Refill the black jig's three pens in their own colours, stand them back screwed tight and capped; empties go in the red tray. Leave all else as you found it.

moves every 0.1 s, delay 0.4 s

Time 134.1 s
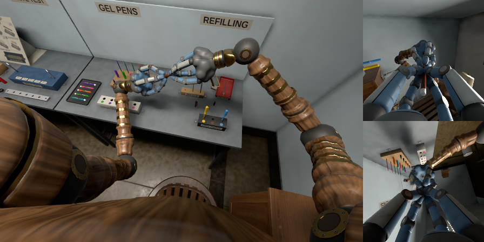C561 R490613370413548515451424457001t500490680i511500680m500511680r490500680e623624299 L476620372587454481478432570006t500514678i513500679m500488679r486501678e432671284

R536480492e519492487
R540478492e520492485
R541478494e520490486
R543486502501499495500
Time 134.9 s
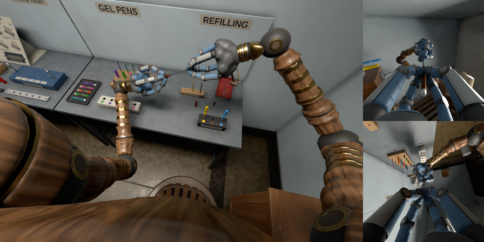C561 R512601367414548516450425457000t500491679i510500679m500511679r491500679e636617291 L476620372587454481479432570006t500513678i513500678m500487679r486500679e432671284

R529532537503502478500e501466520
R529532537503502478500e498469520
R530531537504502478500e495471521
R530531537504502477500e492473522
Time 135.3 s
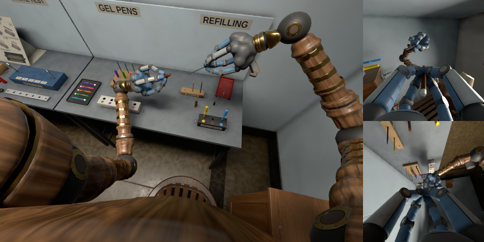C561 R529609379428567519433441455000t500491679i510500679m500511679r491500679e641604295 L476620372587454482479432570006t500513678i513500678m500487679r486500679e432671284

R529531537504503477500e488475523
R528532537504502478500e485479523
R529532537504502478500e482481524
R529532537504502477500e479483525
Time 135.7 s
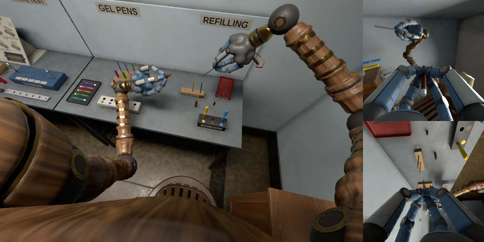C561 R545626398457587524416471455000t500491679i510500679m500511679r491500679e639592303 L476620372587454482479432570006t500513678i513500678m500487679r486500679e432671284

R528532536504502478500e476487525 Lt499493496i490501494m500511494
R524535531503502481500e475496522
R519536525503502484500e476504518
R511530514503501490500e484507511
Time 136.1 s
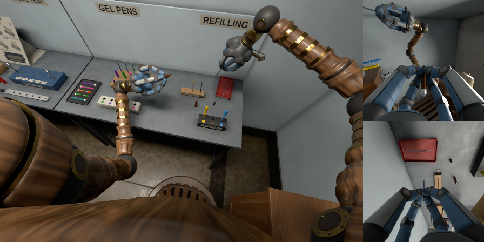C561 R558639413484594528410498456000t500491679i510500679m500511679r491500679e632584313 L476620372587454482479432570006t500513678i513500678m500487679r486500679e432671284

R504521505
R501510500
R500502498501500499500
R499499498
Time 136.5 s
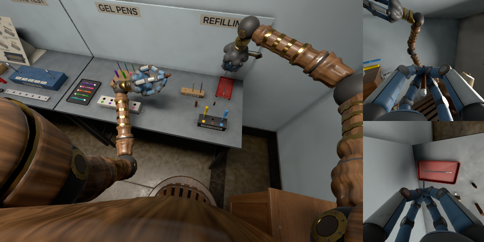C561 R569655426509594532412523458000t500491679i510500679m500511679r491500679e624583319 L476620372587454482479432570006t500513678i513500678m500488679r486500678e433671283

hold
hold
hold
R500507499
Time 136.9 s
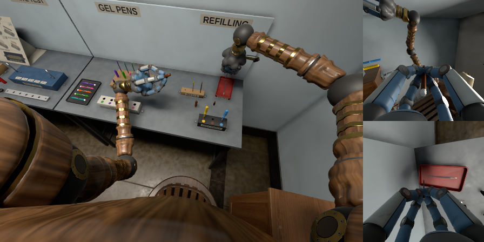C561 R569658427511594533412524459000t500491679i510500679m500511679r491500679e624584319 L476620372587454481479432570006t500513678i513500678m500488679r486500678e432671284

R499514498
R498519494
R497520489 Lt499493496i490501495r512500493
R494519483
